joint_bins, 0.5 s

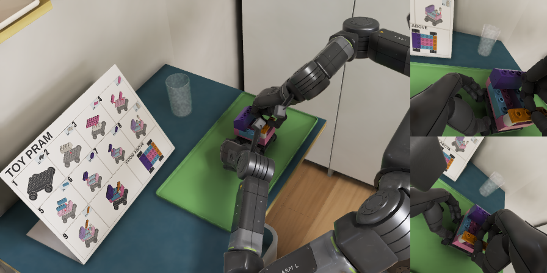R joints 80 28 -77 123 45 -104 85, 432 -61 101, 1 -4 -100, 100 -5 1, 0, tips 18 38 106, 19 53 107, 7 45 63, -10 43 56, -22 42 51. L joints 46 36 -60 117 28 -55 102, 469 -6 41, 6 -77 -64, -98 -16 10, 44, tips 16 -18 124, 24 -76 125, 6 -77 125, -10 -40 66, -21 -39 60. Torso joints 264. Base. Camera -26 767 1034, 44 -54 -71, -82 -57 -8

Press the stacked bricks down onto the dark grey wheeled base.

129 128 130 128 130 127 127 0 128 128 128 128 128 128 128 128 128 128 128 128 128 128 128 128 128 128 128 128 128 128 119 128 128 128 128 128 128 128 128 128 128 128 128 128 128 128 128 128 128 128
